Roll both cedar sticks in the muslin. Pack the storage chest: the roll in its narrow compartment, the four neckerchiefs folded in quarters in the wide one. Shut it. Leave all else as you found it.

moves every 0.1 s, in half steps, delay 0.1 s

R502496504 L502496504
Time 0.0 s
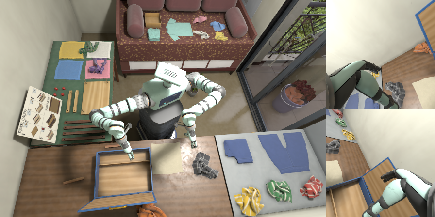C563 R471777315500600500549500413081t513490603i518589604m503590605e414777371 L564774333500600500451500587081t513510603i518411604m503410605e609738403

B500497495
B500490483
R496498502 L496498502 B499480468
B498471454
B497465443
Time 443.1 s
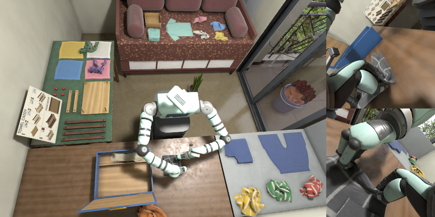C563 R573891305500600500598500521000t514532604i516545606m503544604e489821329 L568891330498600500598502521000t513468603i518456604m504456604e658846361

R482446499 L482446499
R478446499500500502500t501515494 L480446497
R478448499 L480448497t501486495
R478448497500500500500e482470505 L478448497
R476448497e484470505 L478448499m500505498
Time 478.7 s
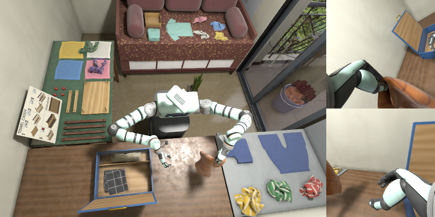C563 R540835312571571494492500400040t512513604i518566606m503566605e440802358 L609786305492598481541521589000t511470605i514458605m502459607e671779382

hold
hold
hold
hold
hold
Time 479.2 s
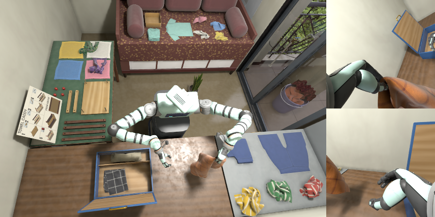C563 R541835312570571494492500400040t512513604i518566606m503566605e440802358 L609786306491598481541521589000t511470605i514458605m502459607e671779382

hold
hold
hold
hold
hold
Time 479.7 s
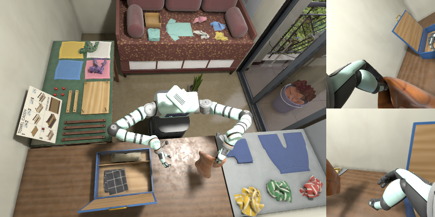C563 R541835312570571494492500400040t512513604i518566606m503566605e440802358 L609786306491598481541521589000t511470605i514458605m502459607e671779382

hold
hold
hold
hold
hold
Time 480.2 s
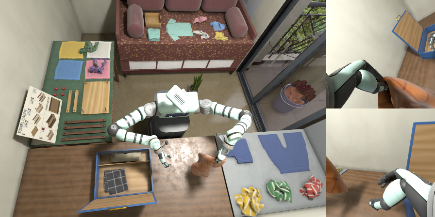C563 R541835312570571494492500400040t512513604i518566606m503566605e440802358 L609786306491598481541521589000t511470605i514458605m502459607e671779382

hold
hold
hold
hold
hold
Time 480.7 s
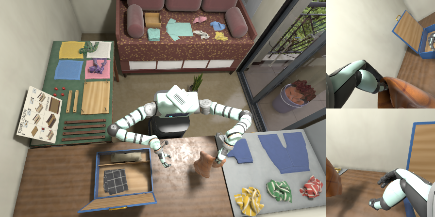C563 R541835312570571494492500400040t512513604i518566606m503566605e440802358 L609786306491598481541521589000t511470605i514458605m502459607e671779382

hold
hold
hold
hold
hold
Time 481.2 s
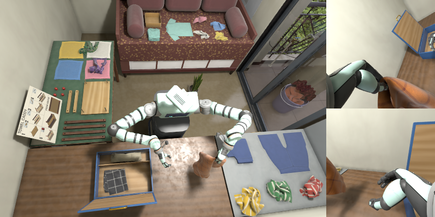C563 R541835312570571494492500400040t512513604i518566606m503566605e440802358 L609786306491598481541521589000t511470605i514458605m502459607e671779382

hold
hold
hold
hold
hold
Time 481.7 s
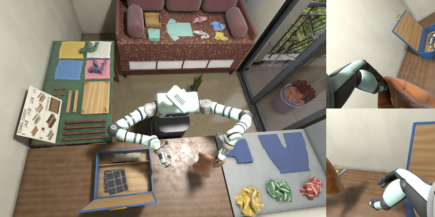C563 R541835312570571494492500400040t512513604i518566606m503566605e440802358 L609786306491598481541521589000t511470605i514458605m502459607e671779382

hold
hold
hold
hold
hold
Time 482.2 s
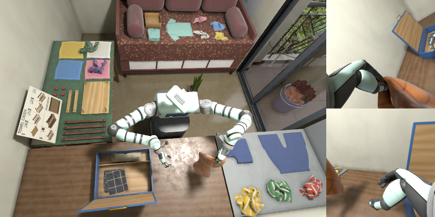C563 R541835312570571494492500400040t512513604i518566606m503566605e440802358 L609786306491598481541521589000t511470605i514458605m502459607e671779382

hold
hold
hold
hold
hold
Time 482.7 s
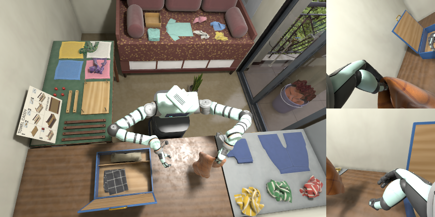C563 R541835312570571494492500400040t512513604i518566606m503566605e440802358 L609786306491598481541521589000t511470605i514458605m502459607e671779382

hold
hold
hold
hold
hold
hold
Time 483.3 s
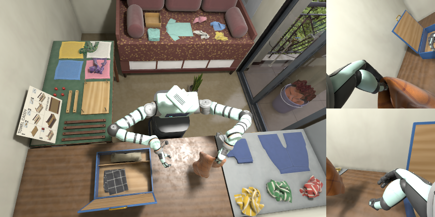C563 R541835312570571494492500400040t512513604i518566606m503566605e440802358 L609786306491598481541521589000t511470605i514458605m502459607e671779382

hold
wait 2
L502498502
R496498502498498502500 L518500501
R492498502498496506500 L536504500
R490498501495494510500 L558508499502500500500
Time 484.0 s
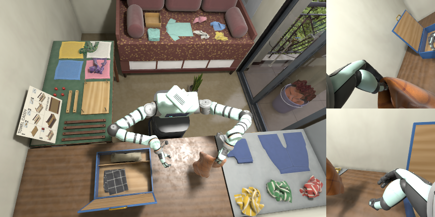C563 R540835312570571494492500400040t512513604i518566606m503566605e440802358 L611786305492598481541521589000t511470605i514458605m502459607e671779383

R488496501493492512500 L574510498
R484498501493490514500 L582512496502498498500
R482498501495490514500 L582512496502498498500
R482498499495490514500 L580512494
R484500499493492512500 L578514494502500498500
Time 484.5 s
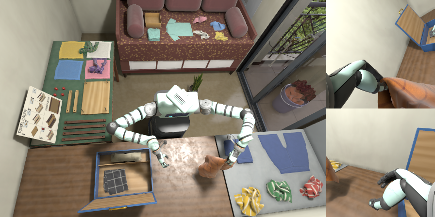C563 R536836311562578496500494400040t512513604i518566606m503566605e438800361 L631790304492598482541519589000t511470605i514458605m502459607e677784389

R484500501493492512500 L570520496
R482500501493490514500 L560530497502498498500
R480500499493490514500 L538548498
R480500499495492514500 L516562497
R482500501495492514500 L500570496
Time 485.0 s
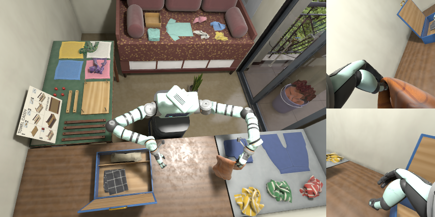C563 R531837311552585496511489401040t512513604i518566606m503566605e436799364 L648799302493598484540517590000t511470605i514458605m502459607e681789394

R482502501493490514500 L490574495e508514508
R484502501493492512500 L472568496e504510502
R486500501495494510500 L456562496
R488500501496494508500 L446558495
R490500501496494508500 L442554495
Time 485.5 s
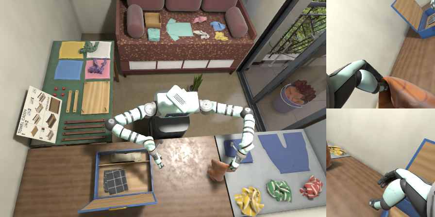C563 R526838311542591495519485403040t512513604i518566606m503566605e435798366 L643819301493598484540517590000t511470605i514458605m502459607e683793395

R490500501495494510500 L440552495
R490500501495494510500 L440554495
R490500501496494508500 L440556495
R490500501496494508500 L440554495
R490500501497494510500 L440554495
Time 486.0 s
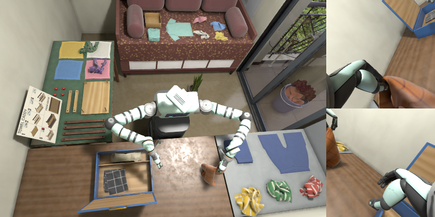C563 R523839310535593493526483405040t512513604i518566606m503566605e434798368 L627835298493599484540517590000t511470605i514458605m502459607e681797387

R492500502497494510500 L440554495
R492500502496492508500 L440554495e478516455
R490500501496492508500 L440554495e477524453
R490500501495494510500 L438550497e473530450
R492502502496496508500 L436548495
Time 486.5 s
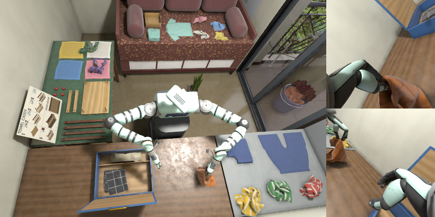C563 R520840310526596492535483408040t512513604i518566606m503566605e434798369 L609853296493599484540517590000t511470605i514458605m502459607e674804373

R494500502496496508500 L434544494
R494500504496494508500 L432544496
R494500504496494508500 L432540496
R494500504498496508500 L430540496
R496500504498494508500 L432542494
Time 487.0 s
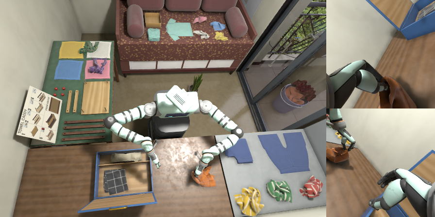C563 R518841310519597489541482410040t512513604i518566606m503566605e433797370 L590866294493599484540517590000t511470605i514458605m502459607e663814359

R496500504496494506500 L432542494
R494500504496496506500 L432542496
R494500506498496508500 L432542496e442536467
R496500506498494508500 L432542496e440536469
R496500504496494508500 L434540496e439538475
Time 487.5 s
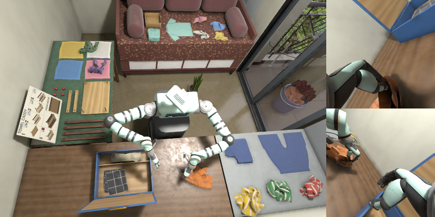C563 R516842310514598487545482413040t512513604i518566606m503566605e433797370 L572877292493599485540517590000t511470605i514458605m502459607e651822351

R496500502496496506500 L444534495
R498498504498496504500 L456524498
R500498504500498504500 L472516500
L482508501
R502498502 L492502502
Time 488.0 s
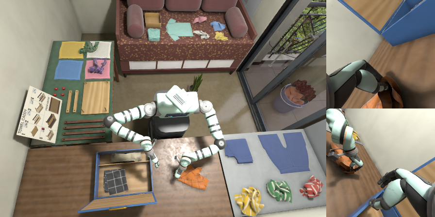C563 R515842311509599485550483415040t512513604i518566606m503566605e433797371 L558887291493599484540517590000t511470605i514458605m502459607e637831346

R502498502498498500500
L502498502
hold
L502496502
hold
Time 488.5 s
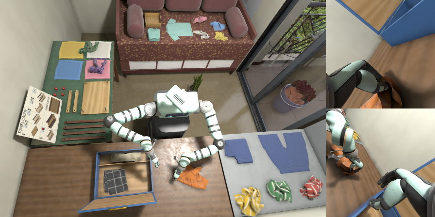C563 R515843310509598485550482416040t512513604i518566606m503566605e433797371 L557887291493599484540517590000t511470605i514458605m502459607e637831346

R502496502
R504494502 L504494502
hold
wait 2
L502500502t503482493i502511496m502506496
Lt502493497i503501499m501496499
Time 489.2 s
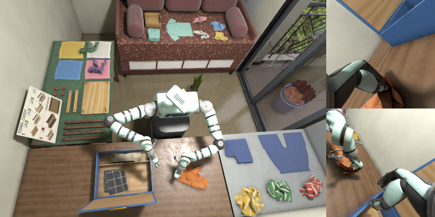C563 R515842310509598485550482416040t512513604i518566606m503566605e433797371 L557887291493599484540517590000t512470605i514457605m502459606e637831346

L500502502t501507499i503488500m501488500
L500502502t501511499i502483501m501485500
L502502502t500513500i502483500m501488499
L502496502t500508500i501490499m500490499
L498476502t500503500
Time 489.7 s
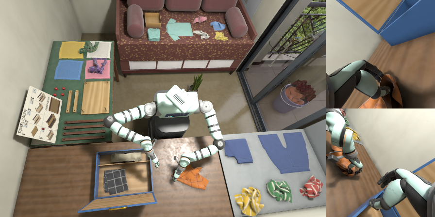C563 R515842310509598485550482415040t512513604i518566606m503566605e433797371 L557888291493599484540517590026t513481604i518441606m504443605e637832346

L494454502m500497500
L502436500
L516426499500502500500e514448497
L530428498500504500500
L544442496502510500500
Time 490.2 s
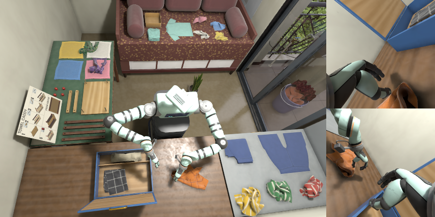C563 R515842310509598485550482416040t512513604i518566606m503566605e433797371 L559874290493598484541517589029t513482604i518440605m504440605e639823346

L560464495502518498500
L572484496504526496500
L578492498506530496500
L578492496504530496500
L578492496504530496500
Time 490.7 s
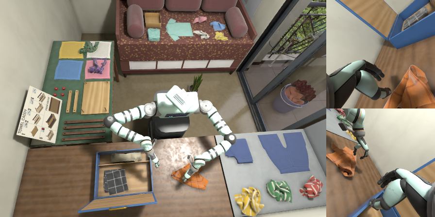C563 R515842310509598485550482416040t512513604i518566606m503566605e433797371 L577867289493599489560513579029t513482604i518440605m504440605e653815352

L578494496504530496500
L578494494504528496500
L578494494504530496500
L576496496504530496500
L574498498504530498500
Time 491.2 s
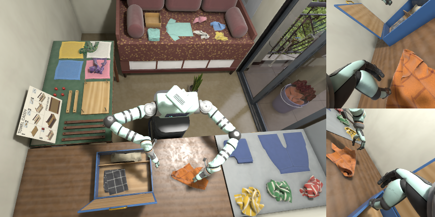C563 R515842310509598485550482416040t512513604i518566606m503566605e433797371 L600866287494600495582508557029t513482604i518440605m504440605e665816360

L570508496504530496500
L564520494502530494500
R500498502 L562526493502530494500
L560528493502530494500
L550524495502524494500
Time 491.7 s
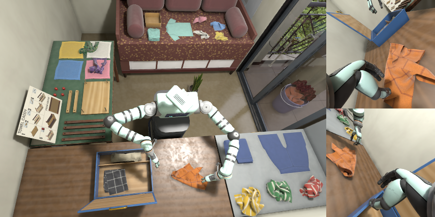C563 R515842310509598485550482416040t512513604i518566606m503566605e433797371 L619872285497600499595504531029t513482604i518440605m504440605e664824360

L538518496500518494500
L528510498500514496500
L518504501500510498500
L508500500500504498500
L502498502
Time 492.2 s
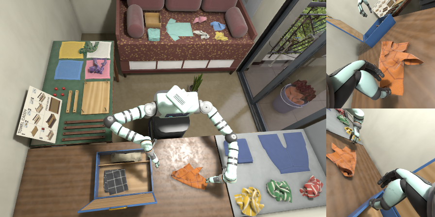C563 R515842310509598485550482416040t512513604i518566606m503566605e433797371 L626876284499600500598501520029t513482604i518440605m504440605e661826358

hold
hold
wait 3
L498498502
hold
hold
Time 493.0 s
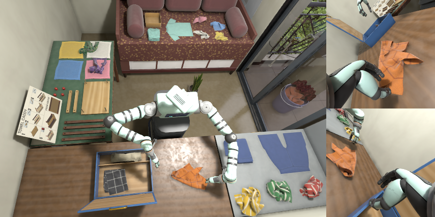C563 R515842310509598485550482415040t512513604i518566606m503566605e433797371 L626876284499600500598501520029t513482604i518440605m504440605e660826357

hold
L498506502t500499500
L496518502t500495499i500502500m500501500
L492530502500502500500t500498500i500501500m500502500e484512491
L490538499t500498500m500501500
L492542500500502500500t500492498i500504499m500502499
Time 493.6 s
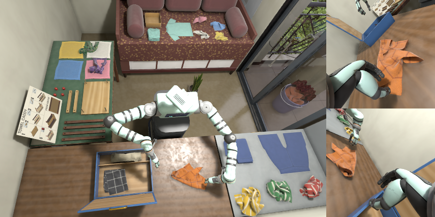C563 R515842310509598485550482415040t512513604i518566606m503566605e433797371 L625880283499600500598501520026t513479604i518441605m504441605e659828357

L494542502t500501500i500499500m499500500
L496534502t500495499i500503500m500502500
L498526504t500503501i500500501m500501501
L500518504t500498500i500501500
L502510502t500503501
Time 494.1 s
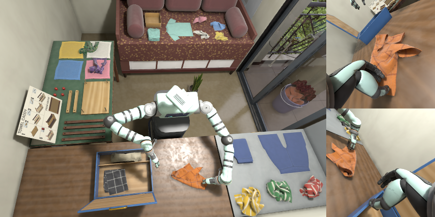C563 R515842310509598485550482416040t512513604i518566606m503566605e433797371 L623891283499600500598501519020t513475603i518443605m503443605e655833355

hold
L498498504
hold
hold
hold
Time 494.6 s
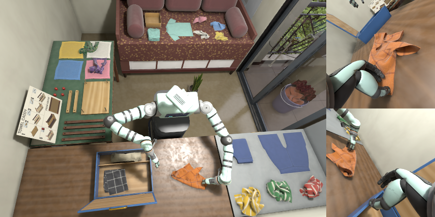C563 R515842310509598485550482416040t512513604i518566606m503566605e433797371 L623893283499600500598501519023t513478604i518443605m503443605e655834355

L500498504
L500500502
L502500502
hold
L500500504
Lt500501500
hold
Lt500501500m500499500
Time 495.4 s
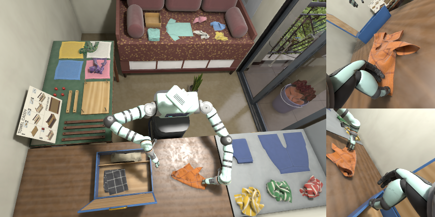C563 R515842311509598485550482416040t512513604i518566606m503566605e433797371 L623894283499600500598501519023t513478605i518443605m503443605e655835355

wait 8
Lt500501501
L500502504
hold
L502502502
L502502502
Lt500502500
hold
Lt500494500i500503501m500505500
Lt500495500
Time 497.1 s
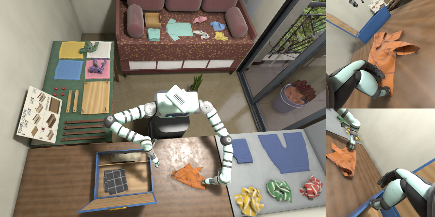C563 R515842311509598485550482415040t512513604i518566606m503566605e433797371 L623894283500600500598500519023t513479605i518443605m503442605e654835355

Lt500494500i500504500m500505500
Lt500494500i500506500m500506500
L500500504t500494500i500506500m500505500
Lt500494500i500506500m500506500
Lt500493500i500506500m500506500
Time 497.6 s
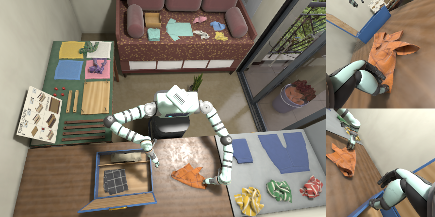C563 R515842311509598485550482416040t512513604i518566606m503566605e433797371 L623893283500600500598500519010t512472605i518450606m503450606e655835355

Lt500493500i500506500m500506500
Lt500493499i500507499m500506499
L500502502t500491499i500508498m500506499
Lt501492498i499505499m500503499
Lt501485495i498509496m501505497
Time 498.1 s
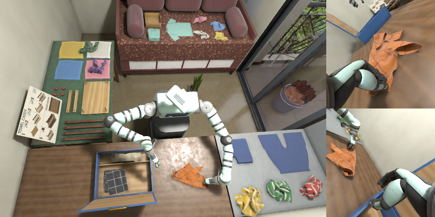C563 R515842311509598485550482416040t512513604i518566606m503566605e433797371 L623893283499600500598501519000t512468606i519455606m503456606e655835355

Lt502477492i498514494m501508496
L502500502t503475491i498515494m501509496
hold
L500500504i500508496
Lm500509496
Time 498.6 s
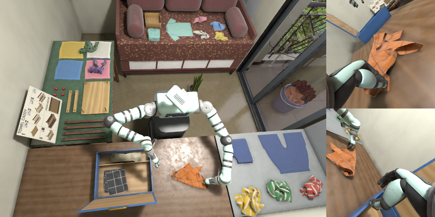C563 R515842310509598485550482415040t512513604i518566606m503566605e433797371 L623893283499600500598501519000t511465606i518463604m504457606e654835355

hold
Lt504478492
hold
L502502502
hold
hold
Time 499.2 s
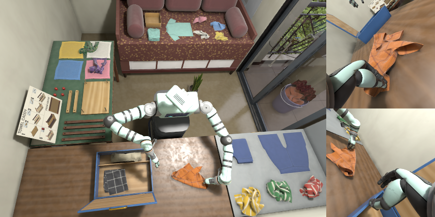C563 R515842311509598485550482416040t512513604i518566606m503566605e433797371 L623893283499600500598501519000t510465606i516461604m504458606e654835355

hold
L500494504
L500488504
L498478504
L496468504
L496464506
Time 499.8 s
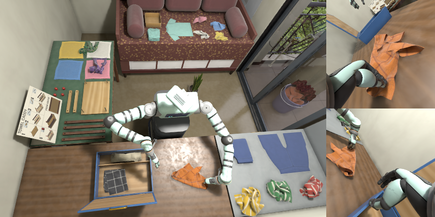C563 R515842310509598485550482416040t512513604i518566606m503566605e433797371 L623891283499600500598501519000t509463605i516461604m504458606e656834356

L496466506
L498472504
L500478504t503500500i502498501m500500499
L498484504
L498488502
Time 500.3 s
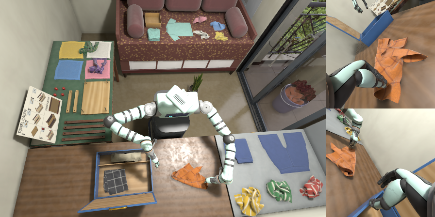C563 R515842310509598485550482416040t512513604i518566606m503566605e433797371 L622883284499600500598501519000t510464605i517459605m504457607e658830356

hold
Lt502498499
L500496504
hold
hold
hold
